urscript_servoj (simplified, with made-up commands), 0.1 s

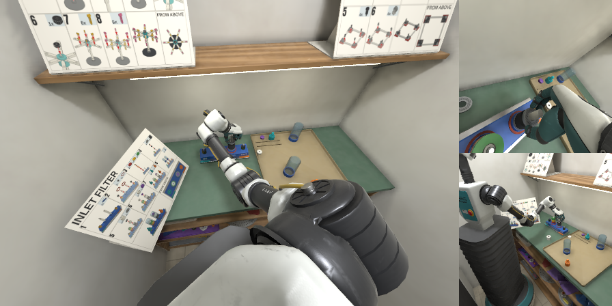R joints 31 11 71 -27 -96 78, 512 -427 121, 0 0 -100, 4 -100 0, 34, tips 15 20 125, 24 69 125, 7 69 125, -10 41 61, -21 40 55. Torso joints 441. Base. Head -38 50. Camera 53 -52 720, 50 -39 -77, -62 -79 0
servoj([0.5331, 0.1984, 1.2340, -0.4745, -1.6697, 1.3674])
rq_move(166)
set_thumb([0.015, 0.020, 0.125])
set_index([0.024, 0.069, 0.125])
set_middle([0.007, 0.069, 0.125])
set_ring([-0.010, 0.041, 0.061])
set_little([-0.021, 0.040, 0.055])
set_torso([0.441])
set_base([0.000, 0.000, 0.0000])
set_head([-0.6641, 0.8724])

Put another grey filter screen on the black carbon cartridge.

servoj([0.5222, 0.1950, 1.2122, -0.4755, -1.6407, 1.3860])
rq_move(205)
set_thumb([0.015, 0.025, 0.124])
set_index([0.024, 0.066, 0.125])
set_middle([0.007, 0.066, 0.124])
set_ring([-0.011, 0.041, 0.061])
